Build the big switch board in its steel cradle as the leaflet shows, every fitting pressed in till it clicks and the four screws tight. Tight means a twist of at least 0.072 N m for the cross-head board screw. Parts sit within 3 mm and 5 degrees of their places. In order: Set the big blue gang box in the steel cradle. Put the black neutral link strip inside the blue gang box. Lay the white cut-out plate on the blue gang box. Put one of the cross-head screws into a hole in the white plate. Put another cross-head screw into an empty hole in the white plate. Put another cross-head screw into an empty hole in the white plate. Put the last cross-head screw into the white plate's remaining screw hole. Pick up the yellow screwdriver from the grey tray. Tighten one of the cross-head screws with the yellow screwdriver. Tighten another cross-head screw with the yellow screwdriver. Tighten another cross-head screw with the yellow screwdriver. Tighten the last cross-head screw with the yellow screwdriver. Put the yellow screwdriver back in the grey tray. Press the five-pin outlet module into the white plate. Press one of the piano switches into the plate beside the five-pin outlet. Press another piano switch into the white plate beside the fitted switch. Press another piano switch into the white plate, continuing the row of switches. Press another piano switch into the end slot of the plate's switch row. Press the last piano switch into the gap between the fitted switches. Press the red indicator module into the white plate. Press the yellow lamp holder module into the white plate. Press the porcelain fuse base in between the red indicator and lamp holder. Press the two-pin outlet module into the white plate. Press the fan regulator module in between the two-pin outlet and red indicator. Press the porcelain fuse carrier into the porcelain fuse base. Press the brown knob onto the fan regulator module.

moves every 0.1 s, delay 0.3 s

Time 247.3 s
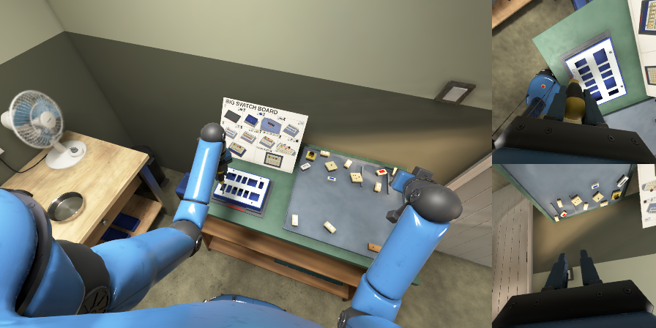C553 R618634339538562568413500549026e566651248 L477683372501600501588499547029e460643296

L499498499499495500500
L500494499499488500500
L501494501499472500500
L501496501500455500500
L501499501500448501500
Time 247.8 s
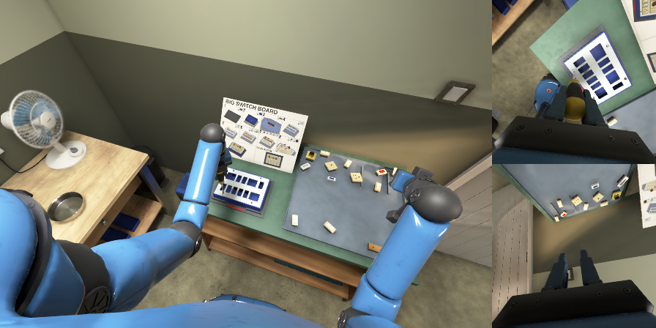C553 R618634339538562568413500549026e566651248 L477683372500600501591499542030e460643296

L501500502500447501500
L501499503500447500500
L500499502500447500500
L499499502500447500500
L499500502500451500500
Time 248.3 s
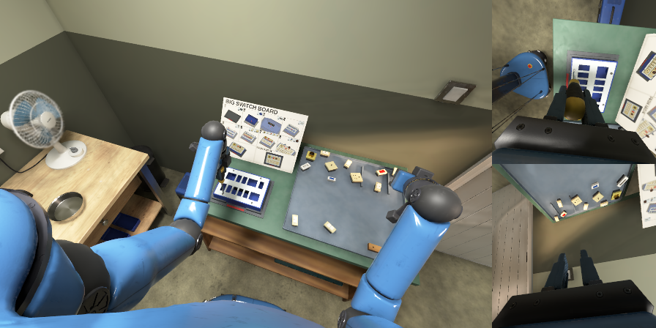C553 R618634339538562568413500549026e566651248 L477681373499600500533500594030e461642297

L499502501500469500500
L500505500
L500505499
L500504500501504500500
L500503499501521500500
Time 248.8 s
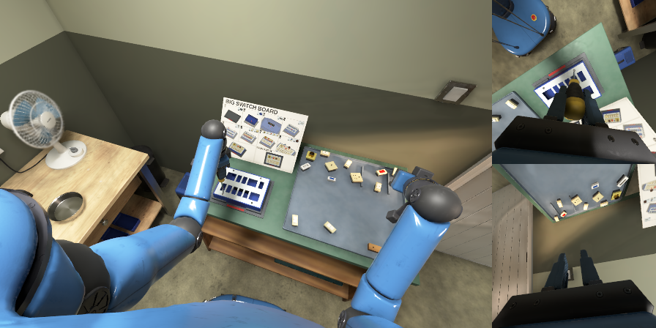C554 R618634339538562568413500549026e566651248 L477682374500600500449500586030e461642298

L501503499500539500500
L501503498500547500500
L500503498500546500500
L500503498499529500500
L500503498499510500500
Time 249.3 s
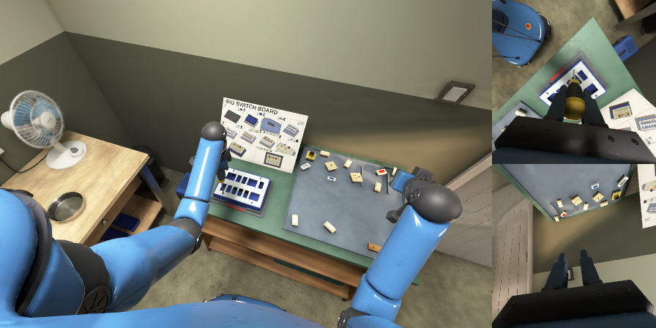C553 R618634340538562568413500549026e566651248 L477683374500600500476500597030e461642298

hold
hold
L499503498499523499500
L499503497499542500500
L499503498499530500500
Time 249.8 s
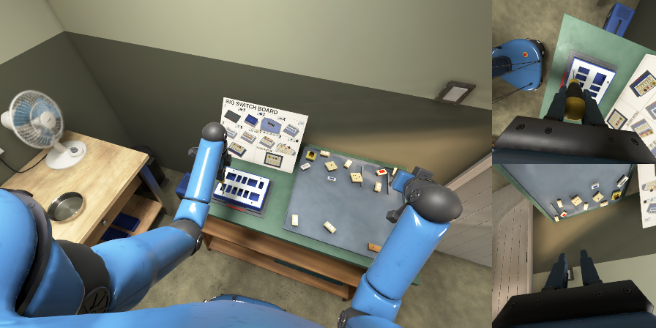C553 R618634339538562568413500549026e566651248 L477683373499600501519499598030e461643297

hold
L500503499499502500500
hold
L500503498499504500500
L499503498499523500500
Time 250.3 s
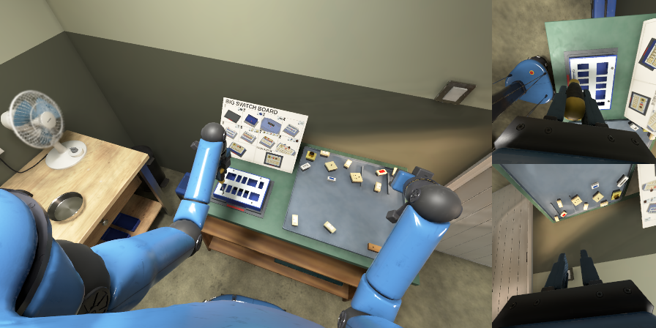C553 R618634339538562568413500549026e566651248 L477683373500600501556499583030e461643297

L498503497499539500500
L499503498499529500500
hold
hold
hold
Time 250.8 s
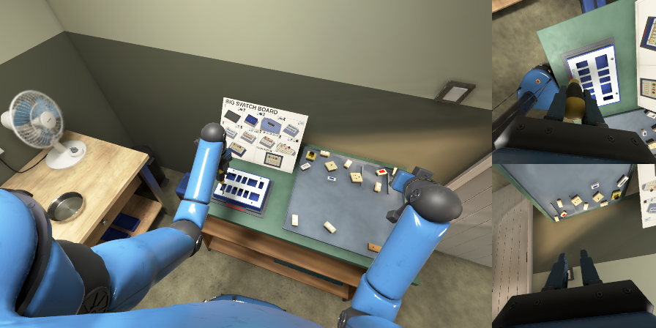C553 R618634339538562568413500549026e566651248 L477683372500600501579499562030e461643296

L498503498499523500500
L498503498499541500500
L498503498499530500500
hold
hold
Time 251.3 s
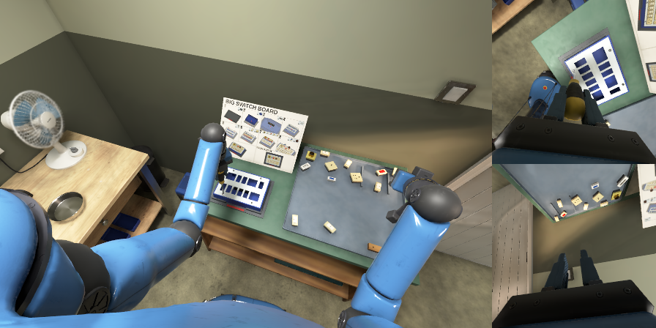C553 R618634339538562568413500549026e566651248 L477683372500600501591500542030e460643296

hold
L499502498499496501500
L500500498499491501500
L500495499499493501500
L500490499499494501500
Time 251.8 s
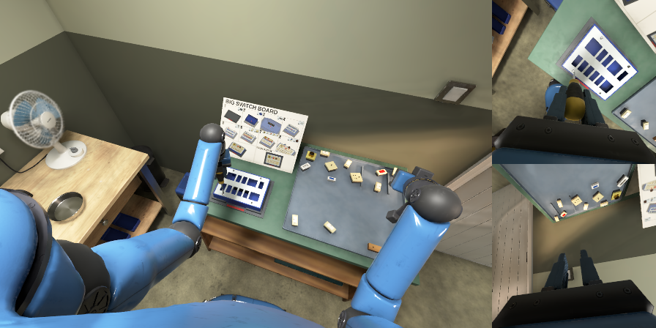C553 R618634339538562568413500549026e566651248 L476683372501600501598499518030e460643296

L500490500499482500500
L501494501500467500500
L501497501500457500500
L502497501500451500500
L501497502500449500500
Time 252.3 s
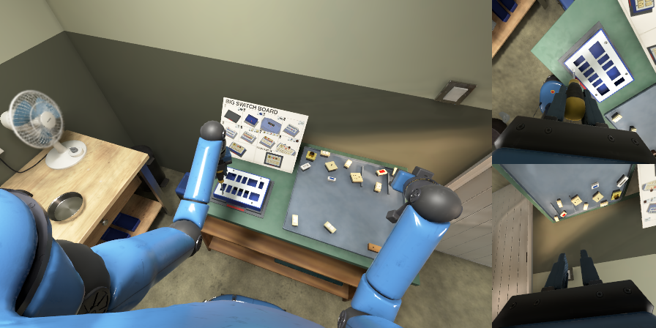C554 R618634339538562568413500549026e566651248 L477680372500600500593500538030e461643296

L501497503500449500500
L500497503500450500500
L499497503500453500500
L499498502500464500500
L500499501500477500500
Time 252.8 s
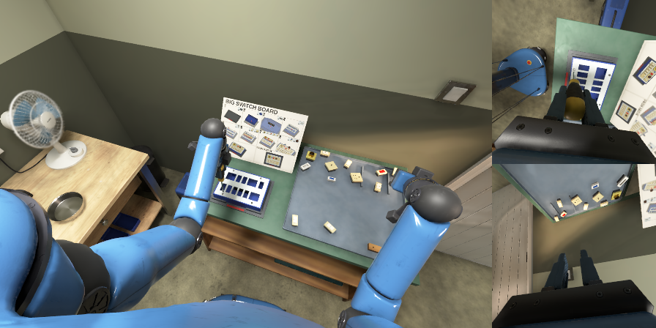C554 R618634339538562568413500549026e566651248 L477679373500600500526500596030e461642298

L500500501500488500500
hold
hold
hold
hold
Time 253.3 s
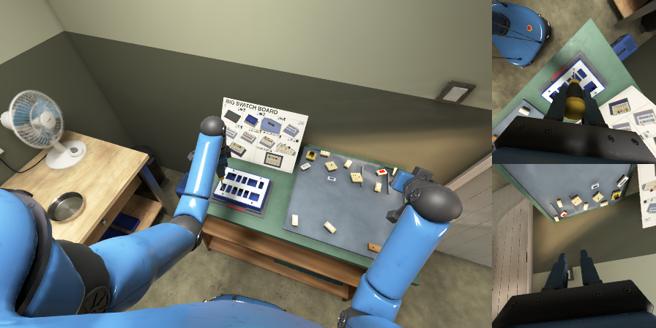C554 R618634339538562568413500549026e566651248 L477678374500600500469500595030e461641299

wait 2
L500501499
L499503498
L499505498
L499505499
L500504499
L500504499
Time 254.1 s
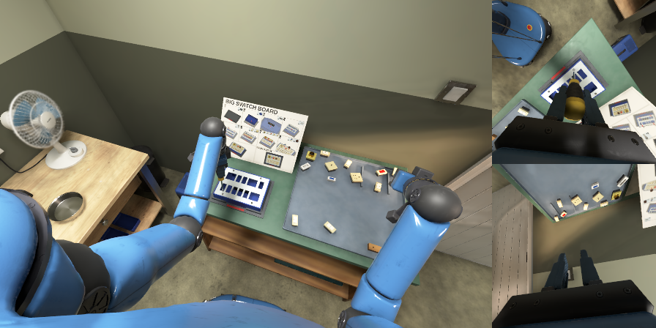C554 R618634339538562568413500549026e566651248 L477679374500600500469500595030e461642299

L500505499
L500505499
L500505500
L500504500500503500500
L500502499501520500500
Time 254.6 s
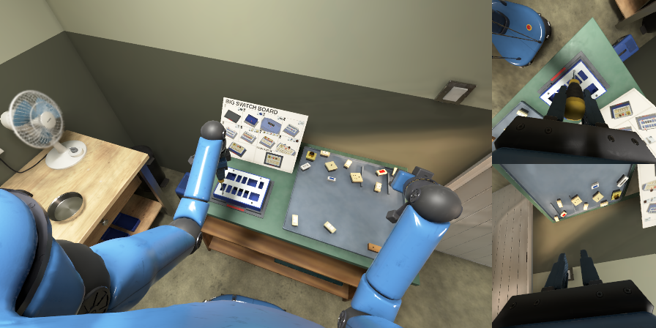C554 R618634339538562568413500549026e566651248 L477682373500600500469500595030e461642297

L500501499501539499500
L500501499500548499500
L500501499500546499500
L501500499500528500500
L501500499
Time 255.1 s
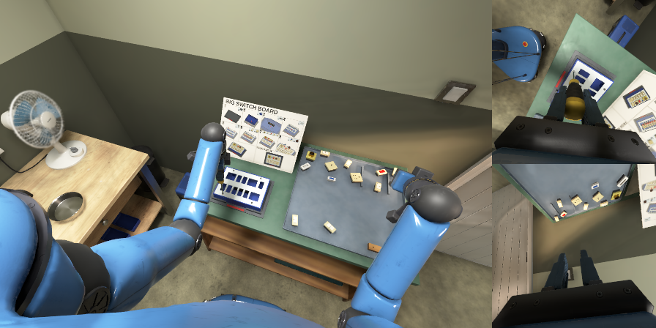C553 R618634339538562568413500549026e566651248 L477683373500600500508500600030e461643297

hold
hold
L500500499500523499500
L499500499499541499500
L500500499499529499500
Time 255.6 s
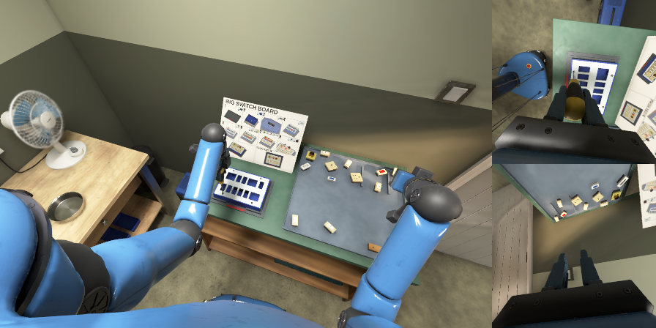C554 R618634339538562568413500549026e566651248 L477683373499600500541500591030e461643296

L500500499500511499500
hold
hold
L501499500499496500500
L501497500499491500500
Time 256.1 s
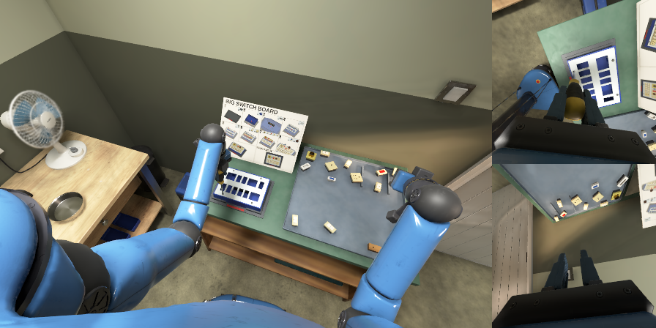C554 R618634339538562568413500549026e566651248 L476683372500600501573500568030e460643296

L501493500499493499500
L500491499500497499500
L499493499500499500500
hold
hold
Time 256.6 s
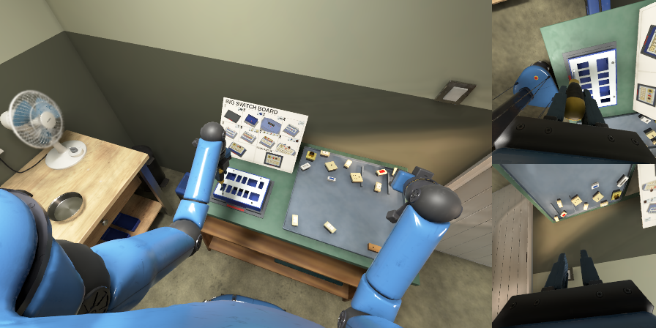C554 R618634339538562568413500549026e566651248 L477682372500600500567500574030e461643296

hold
L503493498501497499500
R498501500499500500503 L508486495502493496500
R490506499496496499500 L516487487501481491500
R479512499492491498500 L523492481498470485500
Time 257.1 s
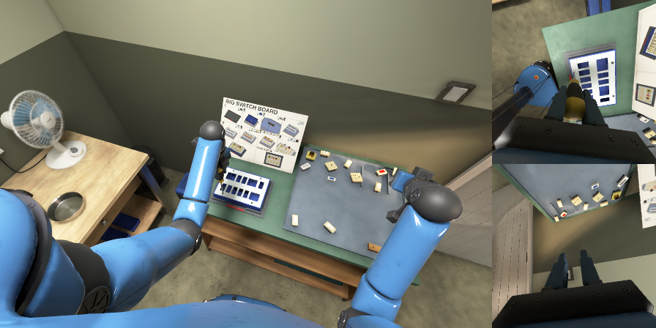C554 R618634339538562568413500549026e566651248 L477680372500600500566500575030e461643297

R463521499486483497500 L525495479494465483500
R451528499481476496503 L523497480490463482500
R449530500480471496500 L522499482486463483500
R452528500481468498500 L521499483483464484500
R455526499483466499500 L521498483481465485500
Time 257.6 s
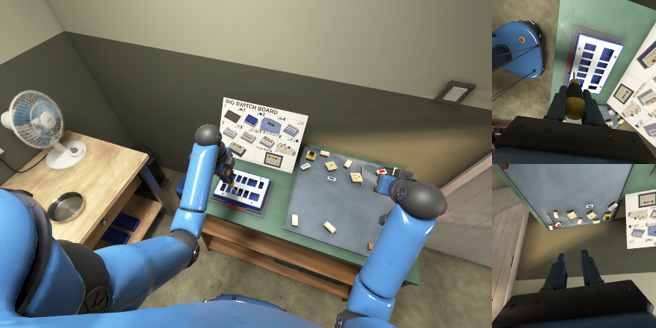C553 R606642339528572564405510530029e564652247 L487675364523597502522493597029e459646291

R457525498485465501500 L521498483480466485500
R457524498488465503500 L521497483478467485500
R457522498491464504500 L520497482476468485500
R456522497493463505500 L520497482475470486500
R455523497495463507500 L521498482473471486500
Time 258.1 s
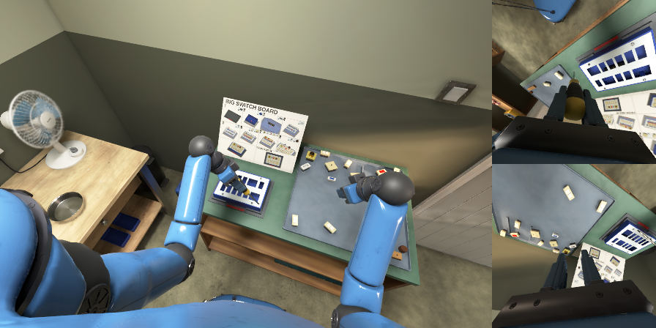C554 R580657339496589545407513465029e563651250 L499675354552586495459530586029e457649283

R454523498498464509500 L522500481472474486500
R452524498501465511500 L522504481473477487500
R452525498503468511500 L517512485479483491500
R455525499504473511500 L510518490487490494500
R466522500504482508500 L505517495494496497500
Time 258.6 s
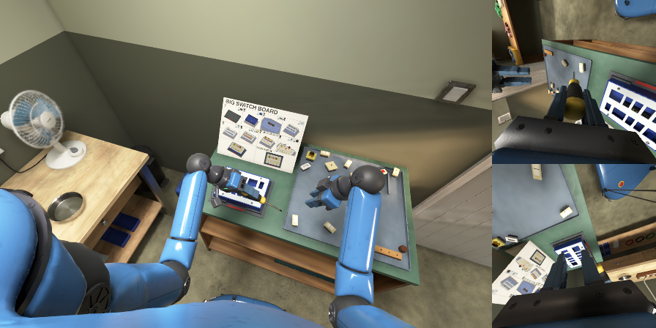C554 R555670338461590521452499412029e562650254 L511674344576565492439574529029e455651273

R478518501502491505500 L501513499498499499500
R487513501501496502500
R493508501 L500501500
R498504500 L500500499
R499502499
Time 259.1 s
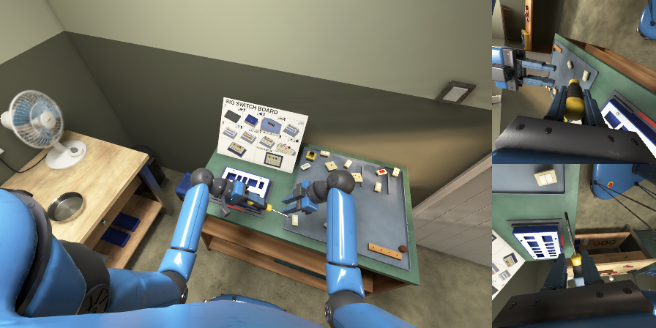C554 R536682337443582507487499401029e560650255 L515682340582557491443582507029e454652267

hold
R500500500
hold
hold
L500499500
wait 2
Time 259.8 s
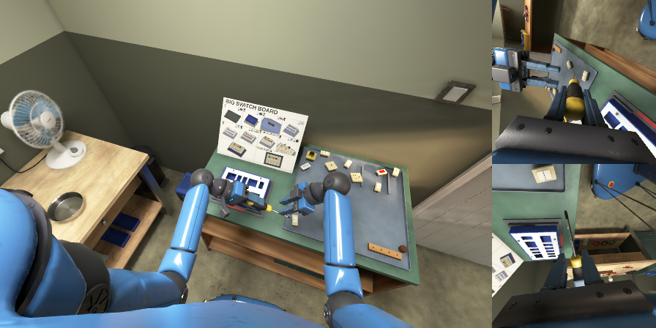C554 R535684338443582507488500401029e560650255 L515682340581557491443582507029e454652267

hold
R495506500
R490513501
R488517501
R488518501500501501500
R491514501
R494508500500500500500
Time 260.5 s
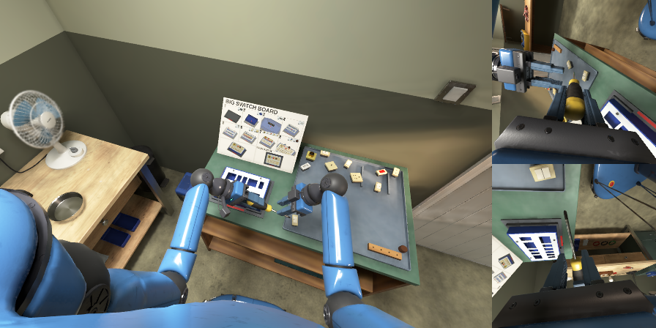C554 R532687338443582507488500401029e559650255 L515682340581558491443582507029e454652267

R497503500
hold
hold
R500499500500500500471
hold
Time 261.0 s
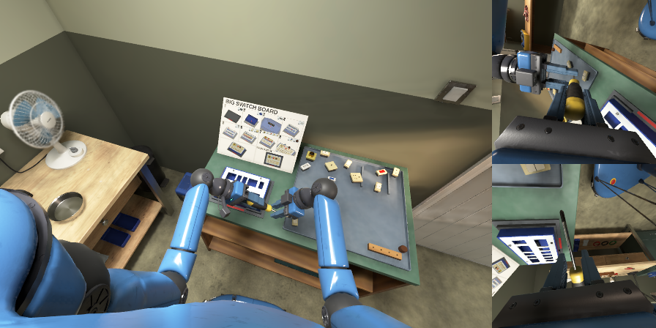C554 R528693338443582507487500401029e558650254 L515682340581557491443582507029e454652267

hold
hold
hold
hold
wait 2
L500500500501499500500
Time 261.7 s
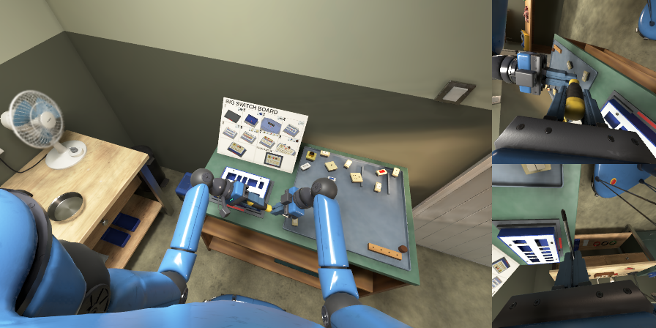C554 R528693338443582507487500401005e558650255 L515682340581557491443582507029e454652267

hold
hold
L500500500500499500521
hold
L500499501
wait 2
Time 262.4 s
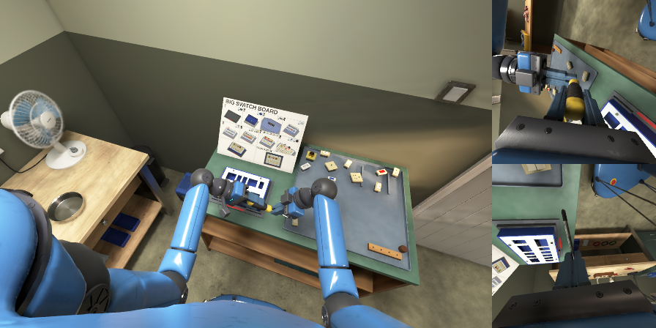C554 R528693338443582507488500401005e558650254 L515682340581557491443582507029e454652267

hold
hold
hold
L490493501
L479485502
L464476507502499503500
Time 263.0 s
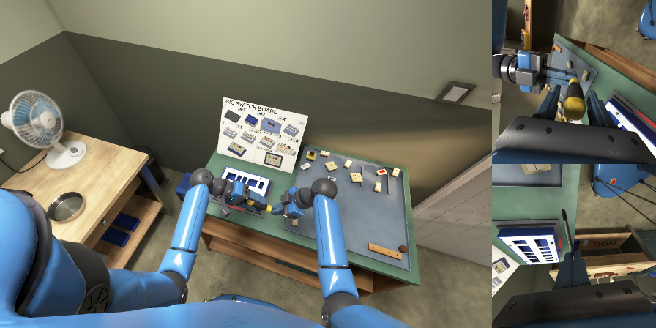C554 R528693338443582507487500401005e558650255 L515682340581557492443582507050e454652267

L452468513505497507500
L447466521511493515500
R502500499 L446468527516488522500
R510501495499502499500 L447469531519485526500
R520503490497506498500 L448468533521484527500
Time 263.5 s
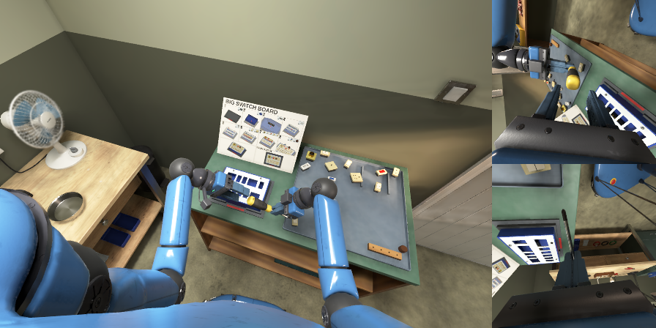C554 R528693338443582507487500401005e558650254 L497670345577564498436577509050e452652268

R535507483495511496500 L449467533523484526500
R548510477493516494500 L448466533525484525500
R554510474491521493500 L447465532525484524500
R556510473491523492500 L448464531524485522500
R556511473491525491500 L455467527520488518500
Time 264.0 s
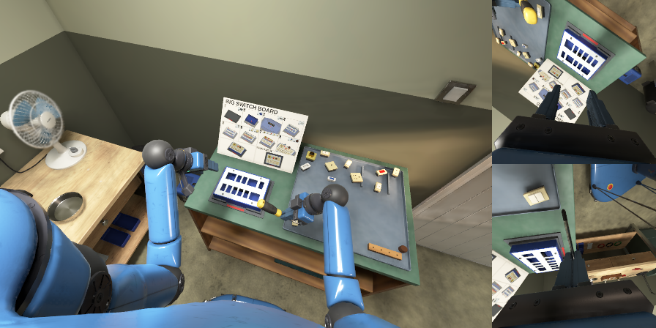C554 R540696333448585509475495403005e559651250 L468653362534582545406534508050e451652271

R557512473491528491500 L464473522515491513500
R557511474493529492500 L476482515510495508500
R557511474494529492500 L486489509506497504500
R557511473495529492500 L493495504503498502500
R557510473497528493500 L498498501
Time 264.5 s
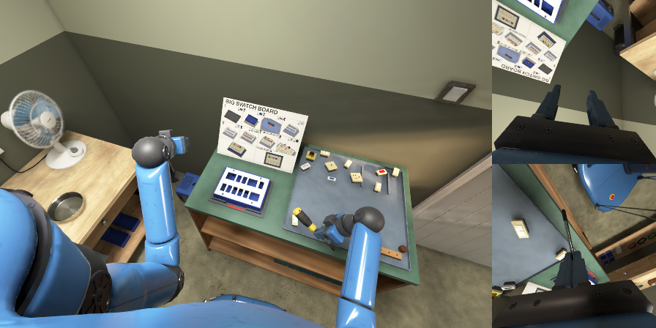C553 R571702318467593516432487428005e559653237 L444636377496565576400502493050e451651273

R555510474499525494500
R552509476499522495500
R543507479499517496500
R534506484500512497500
R524504490500508498500
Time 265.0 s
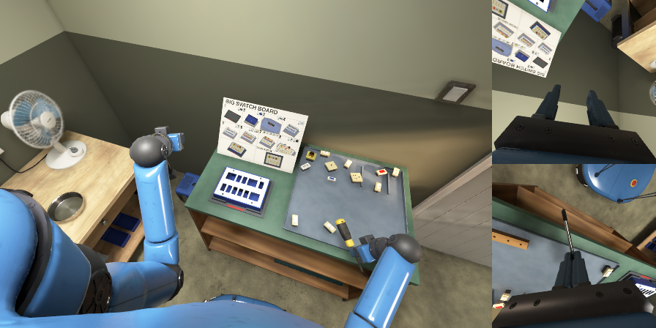C553 R602707304487597522404494472005e556653231 L442634378493562578400500491050e450651274

R514502494500505498500
R507500497
hold
hold
hold
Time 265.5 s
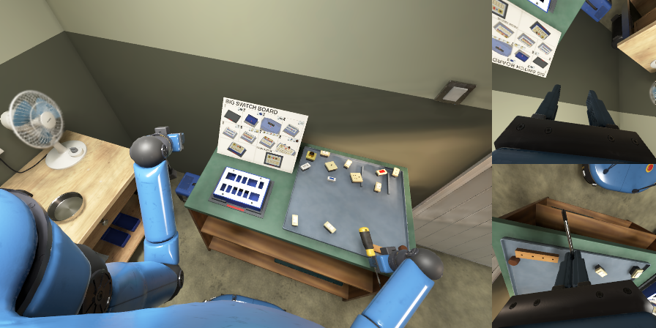C554 R616710297495597523401498490005e557653232 L442634378493562578400500491050e450651273

B500498503
B502491514
B506482529
B510474542
B513468553
R503502501 B515462562
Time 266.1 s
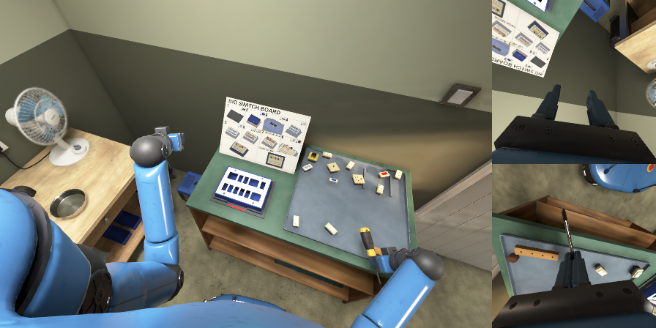C553 R617709297496597523401498490005e557653232 L442634378493562578400500491050e451651274

B517458568
B517458570
B517459570
B516462565
B514466557
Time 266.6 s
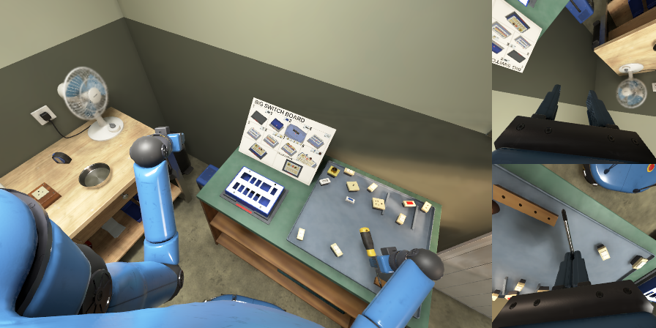C553 R616710297495597523401498490005e554653231 L441634378493562578400500491050e449651275

B511472546
B507480534
B504489519
hold
hold
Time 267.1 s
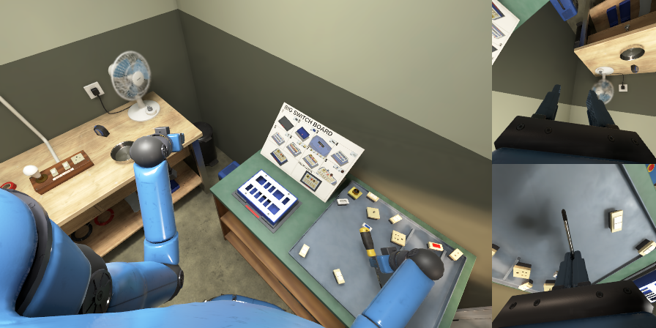C554 R616710297495597523401498490005e555653231 L441634378493562578400500491050e449651274

hold
hold
hold
hold
hold
